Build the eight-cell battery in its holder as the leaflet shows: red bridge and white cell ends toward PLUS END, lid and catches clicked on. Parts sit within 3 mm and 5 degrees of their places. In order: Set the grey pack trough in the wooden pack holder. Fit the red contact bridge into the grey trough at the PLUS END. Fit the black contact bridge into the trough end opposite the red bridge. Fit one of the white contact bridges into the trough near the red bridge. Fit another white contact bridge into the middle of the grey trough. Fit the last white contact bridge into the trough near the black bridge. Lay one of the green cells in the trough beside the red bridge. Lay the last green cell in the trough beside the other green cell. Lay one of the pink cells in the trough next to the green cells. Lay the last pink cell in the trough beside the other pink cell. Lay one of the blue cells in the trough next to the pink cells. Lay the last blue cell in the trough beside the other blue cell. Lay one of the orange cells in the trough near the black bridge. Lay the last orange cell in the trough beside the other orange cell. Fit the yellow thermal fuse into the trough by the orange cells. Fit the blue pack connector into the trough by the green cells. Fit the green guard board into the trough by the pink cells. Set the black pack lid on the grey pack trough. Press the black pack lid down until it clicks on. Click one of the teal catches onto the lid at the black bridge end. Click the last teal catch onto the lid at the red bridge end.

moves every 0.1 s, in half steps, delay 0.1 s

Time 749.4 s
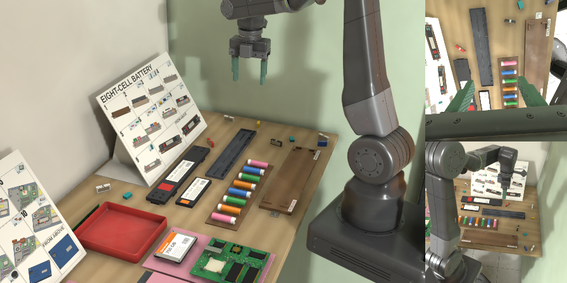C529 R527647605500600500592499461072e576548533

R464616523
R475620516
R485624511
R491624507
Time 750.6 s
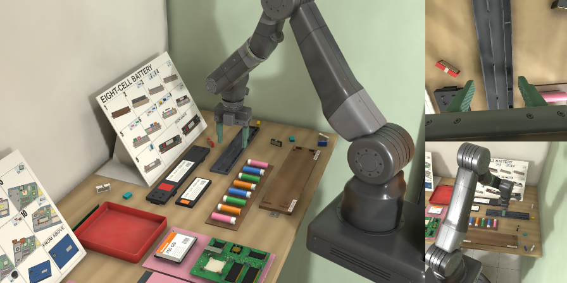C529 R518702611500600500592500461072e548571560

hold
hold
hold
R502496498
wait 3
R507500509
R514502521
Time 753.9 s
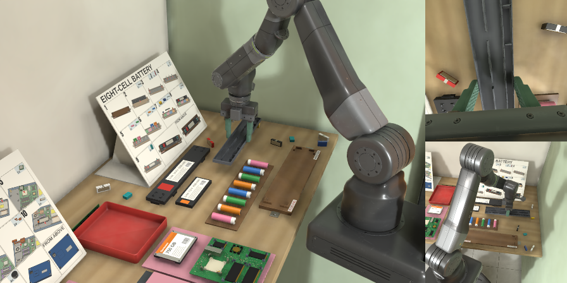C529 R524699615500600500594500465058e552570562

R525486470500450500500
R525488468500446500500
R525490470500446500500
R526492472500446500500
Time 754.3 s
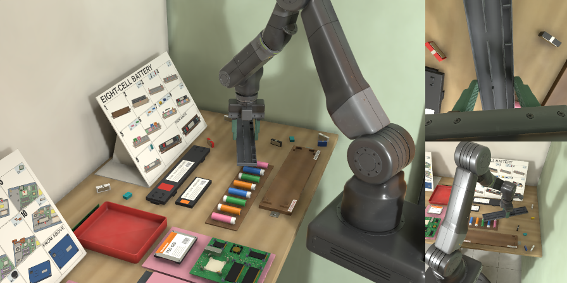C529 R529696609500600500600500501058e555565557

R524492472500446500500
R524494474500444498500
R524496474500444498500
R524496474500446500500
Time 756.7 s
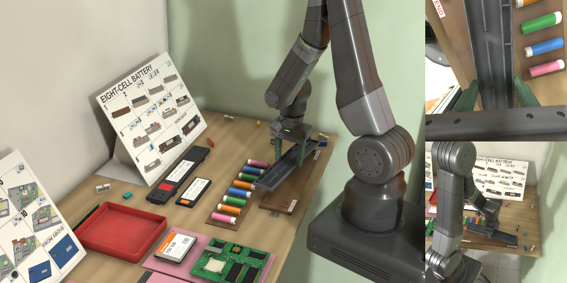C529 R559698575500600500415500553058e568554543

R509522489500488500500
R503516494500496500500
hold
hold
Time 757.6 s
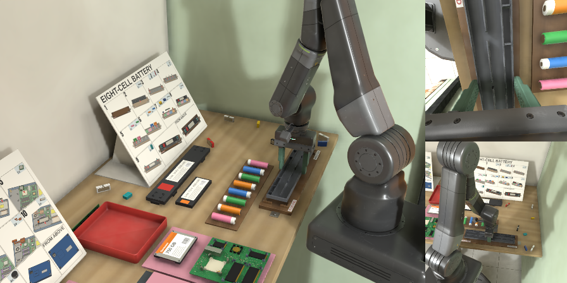C529 R561703573500600500409500541058e564556546

R502508498
R500506498502500500500
R500506498
R502506498
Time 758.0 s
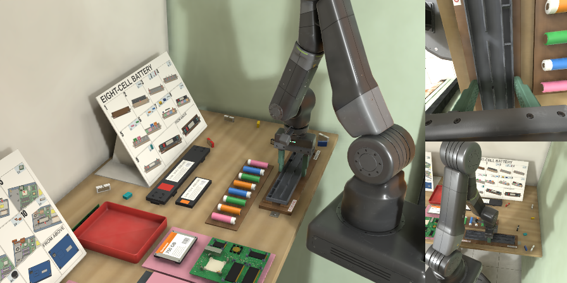C529 R561705573500600500409500541058e562557548

R502506498500500500500
hold
hold
hold
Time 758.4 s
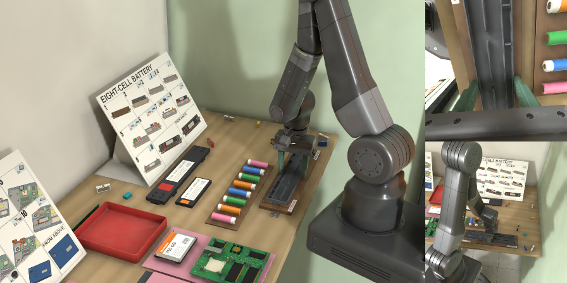C529 R561706573500600501409500541058e562558548

R500502498498500500514
R500502498498500500512
R500500498
hold
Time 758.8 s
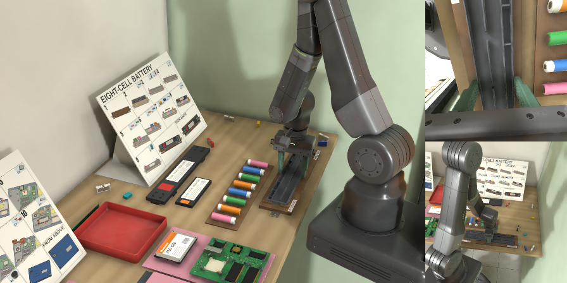C529 R561707573500600500409500540058e561558549

hold
hold
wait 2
R502496500
R502486500
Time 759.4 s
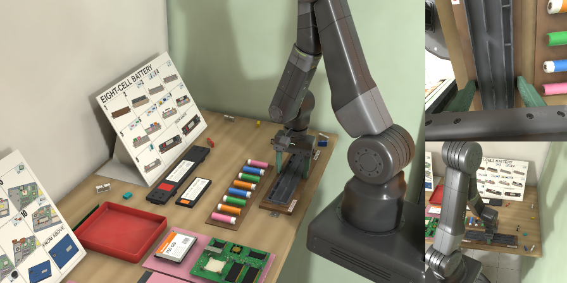C529 R561707573500600500409500540070e561558549

R496472502500502500500
R481462514500510500500
R464460529500522500495
R450468545500542500500
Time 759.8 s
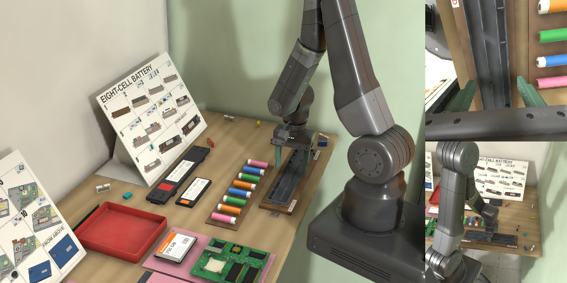C529 R559701574500600500410500543070e565555544

R440476552500558500487
R437484554500566500500
R439488554500570500492
R441490554500572500500
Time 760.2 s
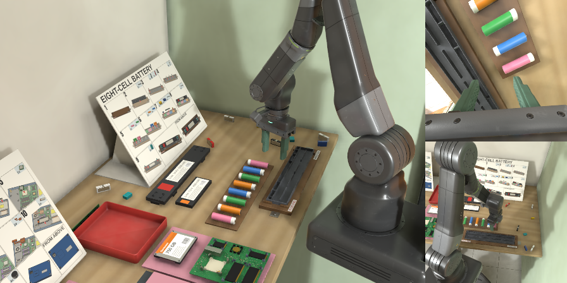C529 R546695585500600500434500576057e564556544

R440492552500574500492
R440494552502574502500
R442496549502574502492
R442498549500574500500
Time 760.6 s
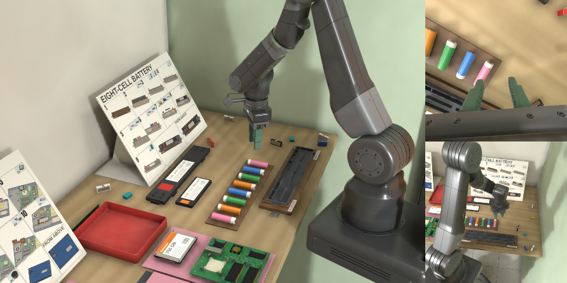C529 R533694597500600500485500599041e559560549

R440500550500574500493
R440502552500572502500
R442502551500572502500
R442504551500572500500
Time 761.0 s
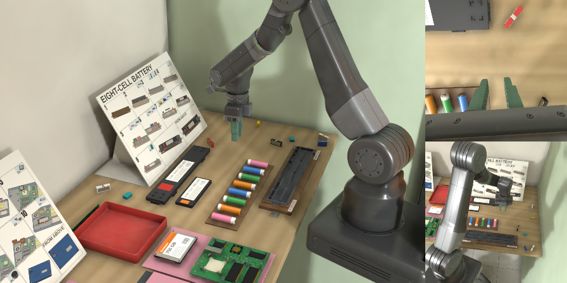C529 R519694609500600500541500591026e552566556

R440506552500570500500
R442510549502564502500
R450514543502554502500
R463518531500534500500
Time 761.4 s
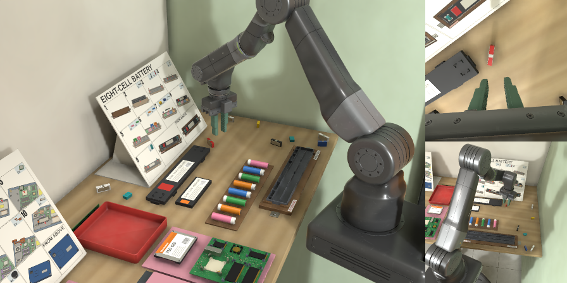C529 R506696620500600500581500558026e544575562

R478518520500516500500
R491510509
R498502500502502502500
hold
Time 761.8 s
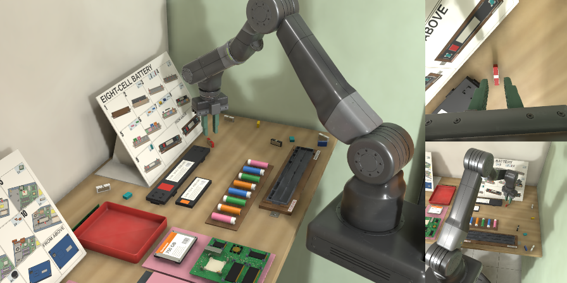C529 R500699625500600500590500543026e540582566

R502498498
R502500500
R502508500
R502518498498502500500
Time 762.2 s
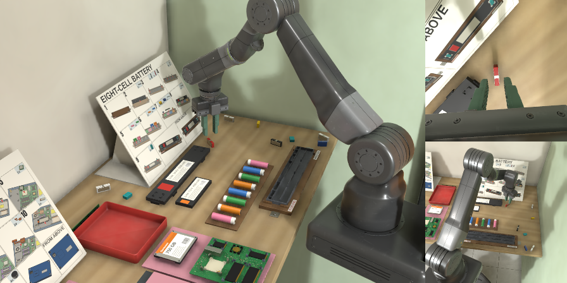C529 R500700625500600500590500543026e540581566

R502526498
R502528498500500500500
R502522498
R502516498
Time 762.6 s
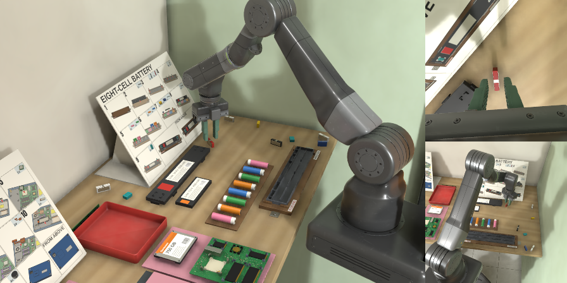C529 R500705625500600500591500542026e538584568

hold
hold
R500498498500500500474
hold
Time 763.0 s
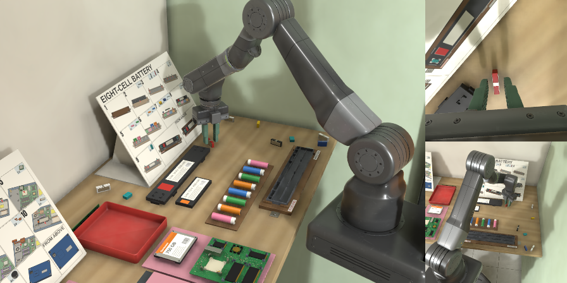C529 R501707625500600500591500542026e538586568

hold
hold
hold
hold
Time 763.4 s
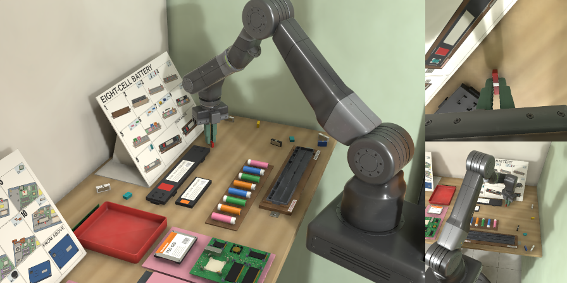C529 R500707625500600499591500542009e538586568

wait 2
R502486500
R502472498
R504460496
R507458487
R519460464500496500500
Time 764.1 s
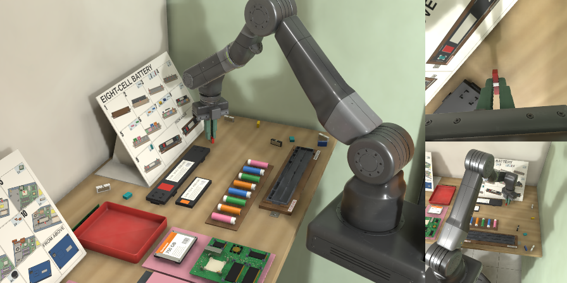C529 R501702625500600500591500542009e539583567

R534468437500490500500
R544474414500484500500
R551480401500480500500
R555486397500476500500
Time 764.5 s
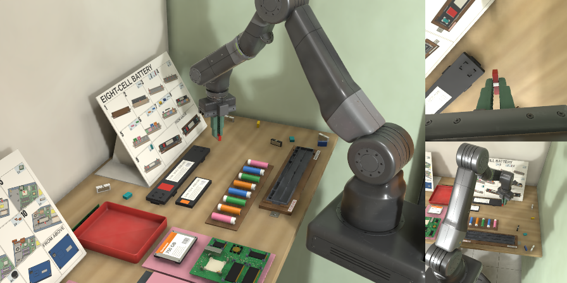C529 R507695612500600500587500549009e545572558

R555490397500474500500
R555492397500474498500
R555494397498474498500
R555498399498472500500
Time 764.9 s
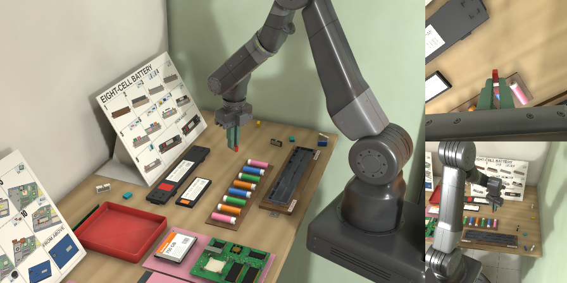C529 R519693590500600501576500565009e553560544

R555500399500472500500
R553500397500474500500
R553502397498474500500
R555506399498474500500
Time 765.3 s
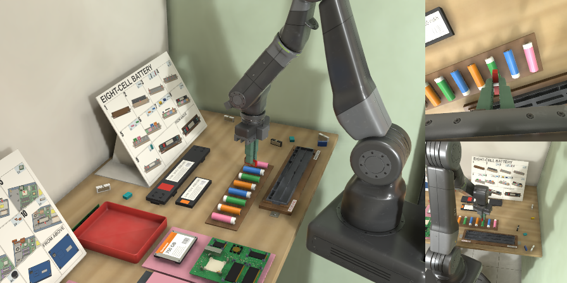C529 R531693567500600501561500579009e560553532

R555510399500476500500
R550514407500478500500
R543518422498482500500
R527522447498490500500
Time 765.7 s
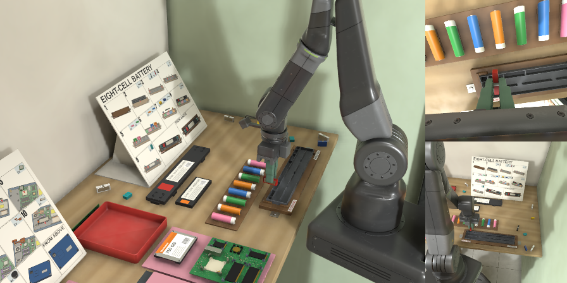C529 R543695545500600501545499589009e564550520

R516524472
R505516490
hold
hold
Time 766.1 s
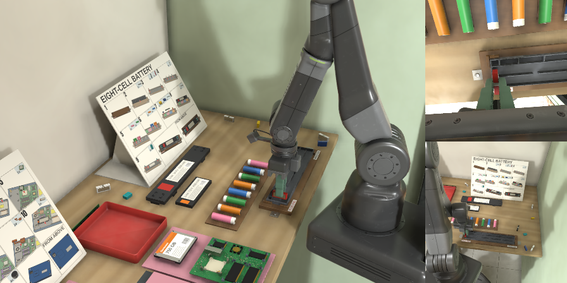C529 R547699537500600500541500591009e560551518

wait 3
R500500500
hold
hold
R502502502500498500500
R502506500
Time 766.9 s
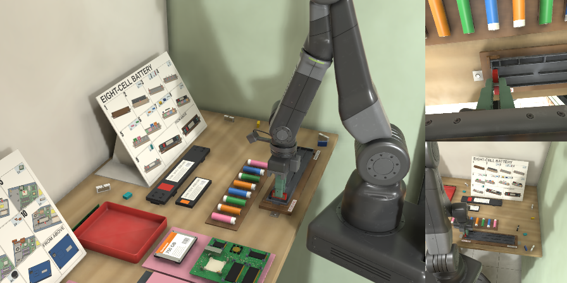C529 R547700537500600500541500591009e560551518

R502508500
R502510500
R502510500500498500500
R502508500
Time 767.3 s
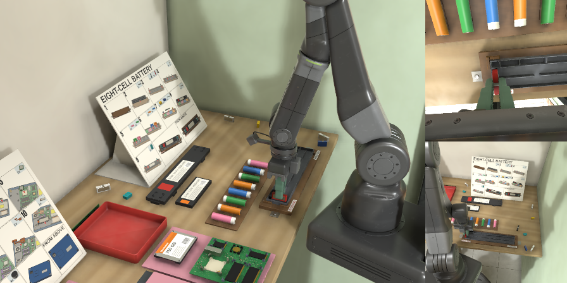C529 R547701537500600500540500592009e557553519

R502508500
R500510500
R500508500
hold
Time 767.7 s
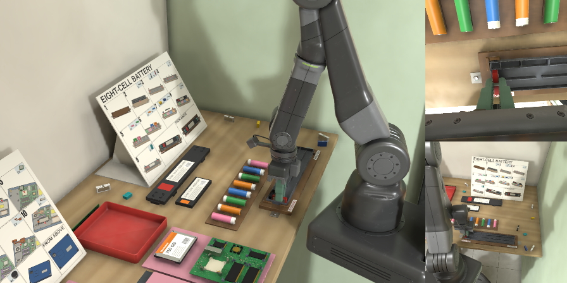C529 R547704537500600500540500592009e553554519

hold
R502500500500500500514
R502500500500500500508
hold
hold
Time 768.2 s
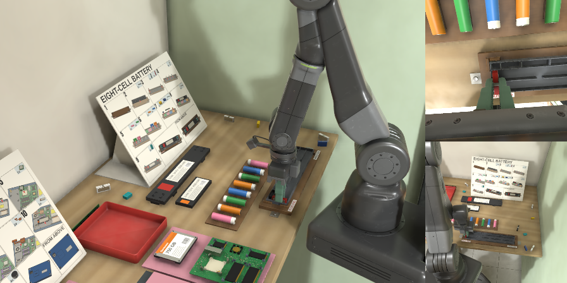C529 R547704537500600500540500592009e552555519

R500498500
R500486500
R503474506
R504468528500502500500
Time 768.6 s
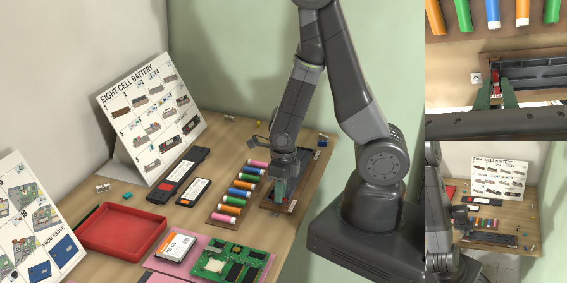C529 R547703537500600500540500592017e554554519

R507468556
R508472586500506500504
R510478608500508500500
R513486617500508500500
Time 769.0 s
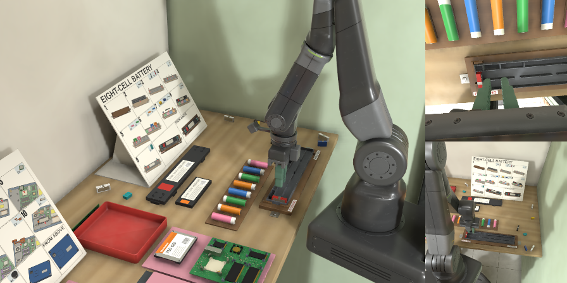C529 R548696549500600500542500591017e565550524

R513490621502510500506
R513494621502512498500
R513498621502512498500
R511500622502510500500
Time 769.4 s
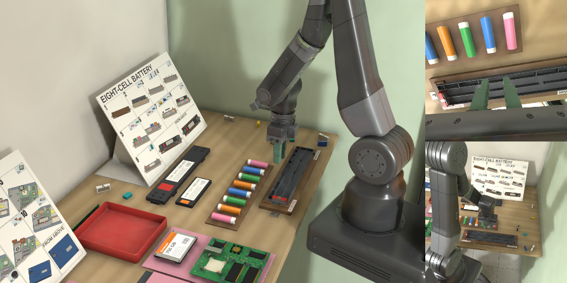C529 R551693575500600499549501587023e568552538

R511502622502510500503
R513506621502510498500
R513510617502510498500
R512514607502510500500
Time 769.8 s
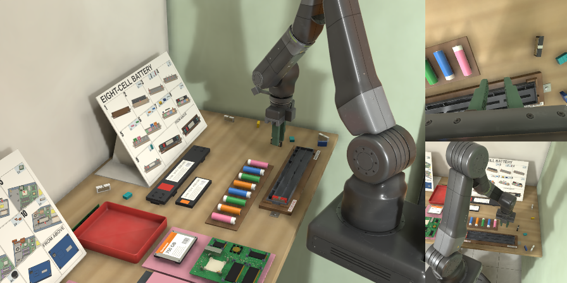C529 R553694602500600499555501583026e568558554

R508518594502508500500
R506520564
R503520536502502500500
R501512514
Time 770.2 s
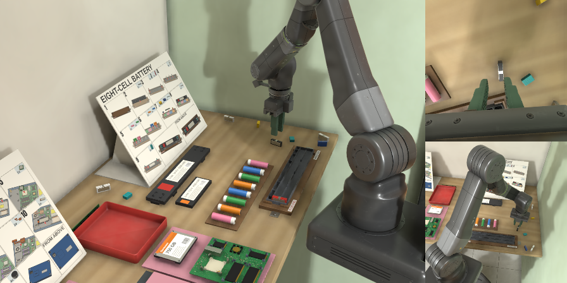C529 R555698622500600499560500580026e568566567

hold
hold
hold
hold
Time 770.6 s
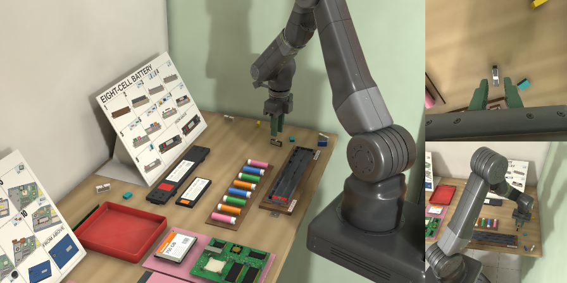C529 R555700625500600500560500580026e567568569

R502498496
hold
R500498496
hold
hold
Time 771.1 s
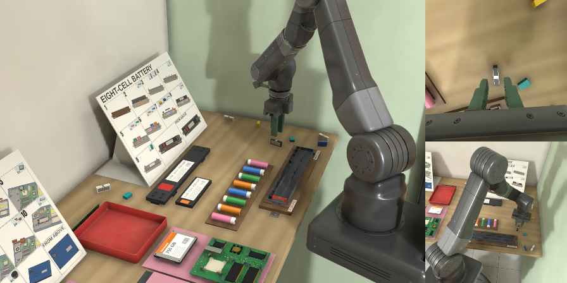C529 R555700624500600500560500580026e567567569

hold
R502508498
R504518498
R502526498
R502528498
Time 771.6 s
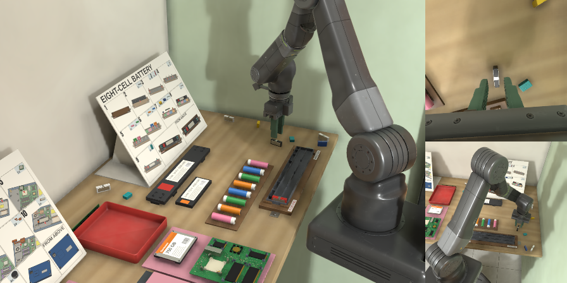C529 R556702624500600500560500580026e567568570

R500524498
R502516498
R500506498
hold
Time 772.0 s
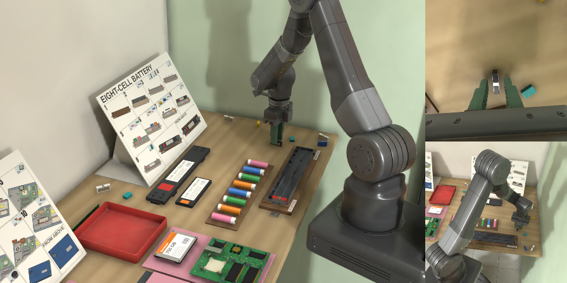C529 R556707624500600500560500580026e565572573

R500498498500500500474
hold
hold
hold
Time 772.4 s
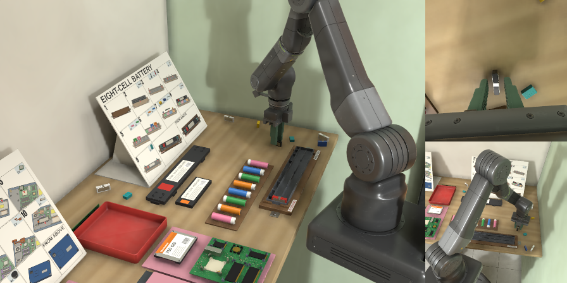C529 R556707624500600500560500580021e565572573

hold
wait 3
R500484498
R502468496
R507456491
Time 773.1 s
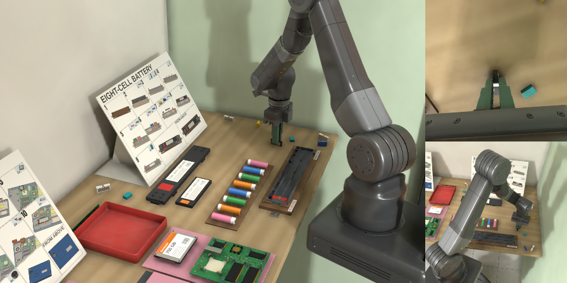C529 R556706624500600500560500580009e565571573

R517452484500498500500
R543458464500488500500
R569472444500478500500
R582490434500474500500
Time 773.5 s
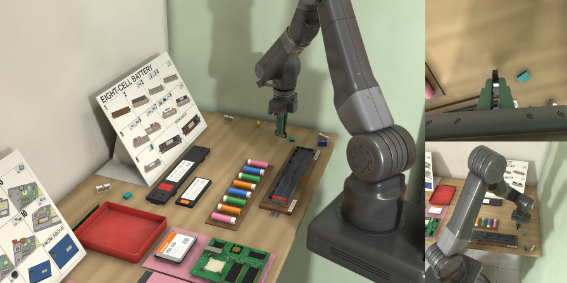C529 R560697620500600500557500582009e571564566

R579504437500474500500
R554516455500482500500
R528522475500492498500
R511516489
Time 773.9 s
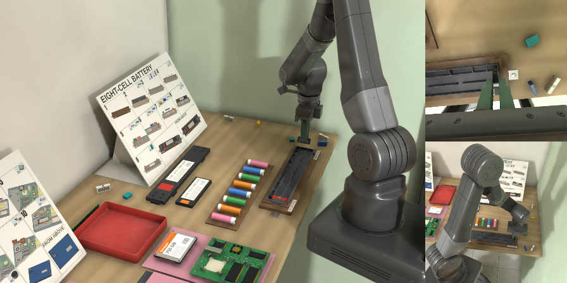C529 R576697608499600500542500591009e579559561

hold
R500500498500500500500
hold
hold
R500502498
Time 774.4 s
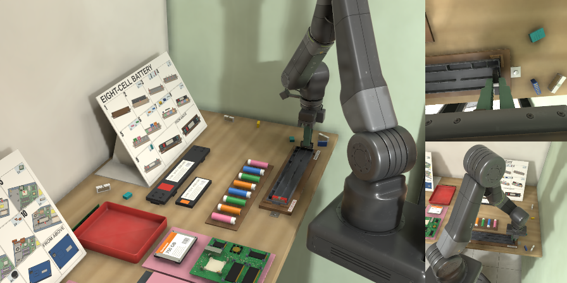C529 R578700607500600500541500591009e578560562

R500506500
R500510500500498500500
R500510498
R502508498
